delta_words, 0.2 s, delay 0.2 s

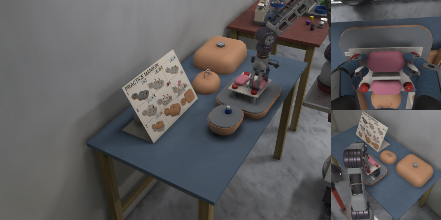R 428 982 1521, -1 100 1, -57 0 -82, 85, tips 19 -51 147, 18 50 147, -18 50 147, -18 -51 147. Base. Camera 1108, -3 60 80, 100 5 0

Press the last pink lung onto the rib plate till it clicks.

R up 8 open 4t500498500i500503500m500503500r500498500
